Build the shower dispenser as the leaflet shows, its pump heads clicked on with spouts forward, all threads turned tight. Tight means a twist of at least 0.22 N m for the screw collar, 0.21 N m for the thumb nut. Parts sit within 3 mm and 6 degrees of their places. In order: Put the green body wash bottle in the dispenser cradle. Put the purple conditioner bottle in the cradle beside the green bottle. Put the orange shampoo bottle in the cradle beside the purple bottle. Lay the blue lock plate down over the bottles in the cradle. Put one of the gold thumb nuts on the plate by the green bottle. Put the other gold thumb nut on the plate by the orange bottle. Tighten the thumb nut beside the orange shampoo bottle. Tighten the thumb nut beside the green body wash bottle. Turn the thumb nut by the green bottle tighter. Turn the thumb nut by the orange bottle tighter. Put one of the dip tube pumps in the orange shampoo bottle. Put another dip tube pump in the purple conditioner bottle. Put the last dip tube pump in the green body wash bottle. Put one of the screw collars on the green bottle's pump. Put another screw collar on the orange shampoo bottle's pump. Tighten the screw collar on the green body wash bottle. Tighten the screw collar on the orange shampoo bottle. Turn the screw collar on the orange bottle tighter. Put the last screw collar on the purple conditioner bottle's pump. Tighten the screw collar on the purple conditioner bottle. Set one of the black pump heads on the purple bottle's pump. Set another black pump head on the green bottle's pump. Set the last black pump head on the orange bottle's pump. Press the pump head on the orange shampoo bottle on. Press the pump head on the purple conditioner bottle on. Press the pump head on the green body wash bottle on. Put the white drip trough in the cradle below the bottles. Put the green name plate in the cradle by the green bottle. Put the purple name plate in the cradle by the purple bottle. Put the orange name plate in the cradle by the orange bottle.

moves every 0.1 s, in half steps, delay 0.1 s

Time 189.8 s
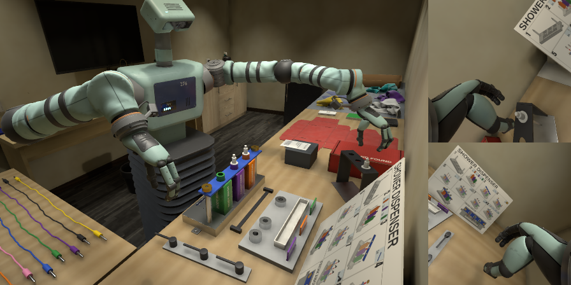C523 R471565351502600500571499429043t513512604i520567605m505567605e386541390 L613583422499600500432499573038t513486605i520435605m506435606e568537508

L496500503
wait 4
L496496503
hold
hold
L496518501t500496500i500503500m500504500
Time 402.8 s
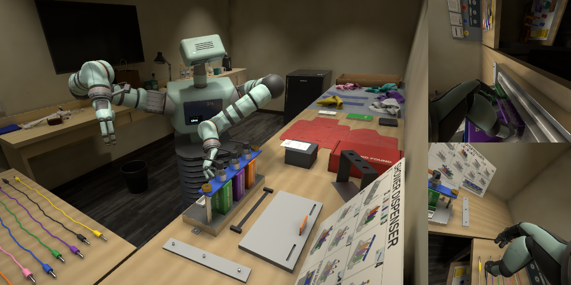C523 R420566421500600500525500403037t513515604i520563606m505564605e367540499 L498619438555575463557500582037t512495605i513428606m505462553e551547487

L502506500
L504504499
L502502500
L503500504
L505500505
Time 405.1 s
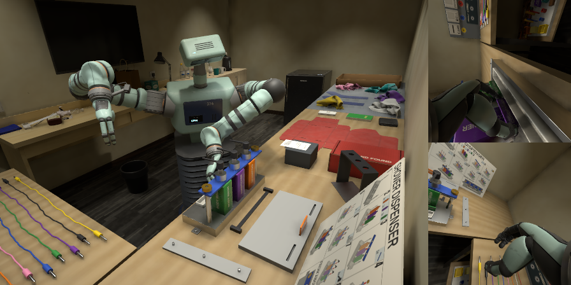C523 R420566421500600500525500403037t513515604i520563606m505564605e367540499 L501623436555575462556500583037t513495604i513428605m505462553e553551487

Lt501489500i501510500
L505498503t500496500i500503500
Lt500501500i500499500
Lt500502500i500499500
Lt500502500i500499500
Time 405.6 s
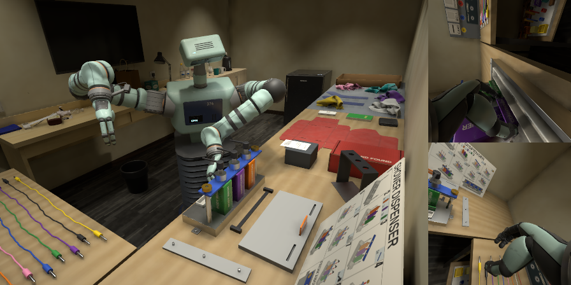C523 R420566421500600500525500403037t513515604i520563606m505564605e367540499 L502623436555575462556500583039t513496604i513426605m505462553e553551487

L500496502t500502500i500498500
Lt500504500i500496500
Lt500503500m500500501
Lm500501504
Lm500501506
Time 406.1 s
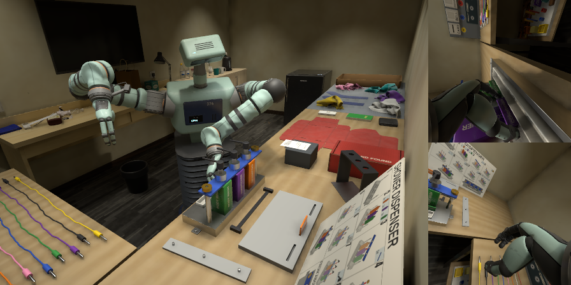C523 R420566421500600500525500403037t513515604i520563606m505564605e367540499 L502623436555575462556500583045t512500604i513422605m505462553e553551487

L503494504m500501506
L501488504t500499500m500500505
L499480504
L497474505m500500502
L495472507e497480505
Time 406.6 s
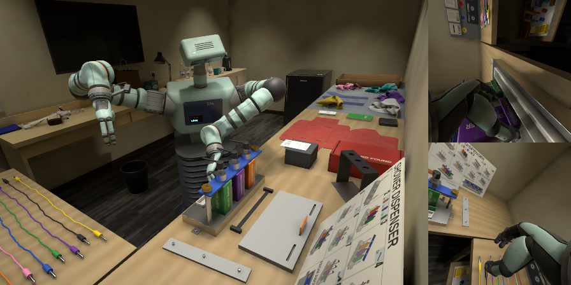C523 R420566421500600500525500403037t513515604i520563606m505564605e367540499 L501620436555575462556500583045t513500604i513422605m505463561e553548487

L495474507m500500501
L497482505
hold
hold
hold
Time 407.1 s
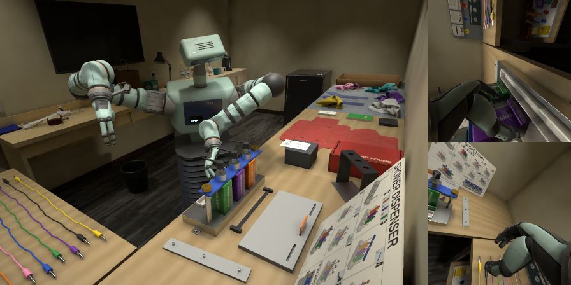C523 R420566421500600500525500403037t513515604i520563606m505564605e367540499 L500616437555575462556500583045t513500604i513422605m505464562e553545488

hold
hold
hold
hold
hold
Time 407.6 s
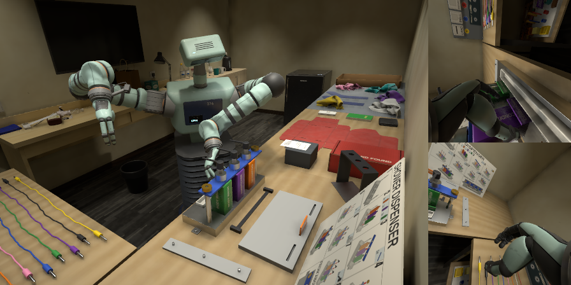C523 R420566421500600500525500403037t513515604i520563606m505564605e367540499 L500616437555575462556500583045t513500604i513422605m505464562e553545488

L486486515t500503500i500497500
L468470526t500509499i500491499
L456452535
L452438536
L470418524t500502500
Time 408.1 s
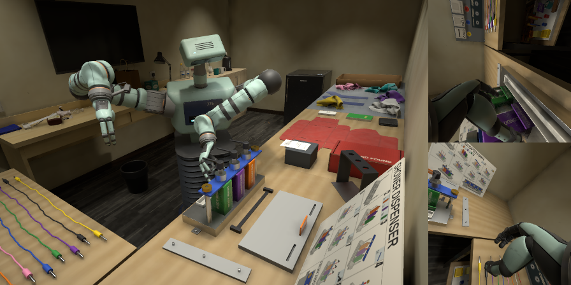C523 R420566421500600500525500403037t513515604i520563606m505564605e367540499 L494611441555575462556500583055t513507604i513414605m505464562e548541489

L492400510
L513396495502500502500
L531402480503500504500
L552422462503500507500
L572448448506500509500
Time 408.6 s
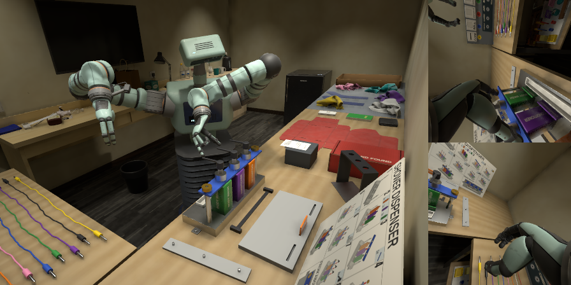C523 R420566421500600500525500403037t513515604i520563606m505564605e367540499 L493585442554576463557500582058t512509604i513413604m505464562e551528495

L584470439508500511500
L586484437506500511500
L587492435506500511500
L586496437506500511500
L588498437506500511500e533532502
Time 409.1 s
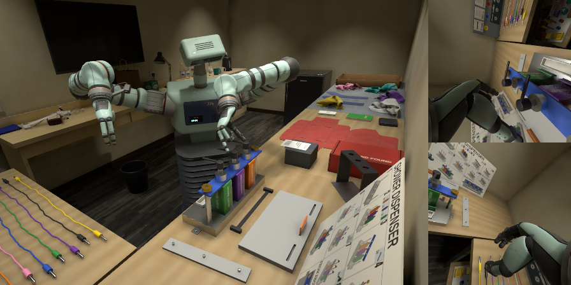C523 R420566421500600500525500403037t513515604i520563606m505564605e367540499 L514578425545584469557500582058t513509604i513413604m505464562e569535498

L586498437506500511500
L586498437506500511500
L584502439506500511500
L579512443506500509500
L570522448505502507500
